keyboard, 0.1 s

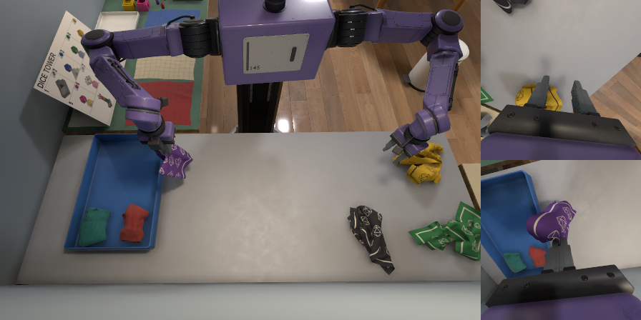R -247 723 374, 0 100 0, 100 0 0, 3. L 536 825 401, 0 100 0, -45 0 89, 45. Base. Camera 1757, -1 91 42, 100 1 0

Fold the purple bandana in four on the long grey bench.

R> x1
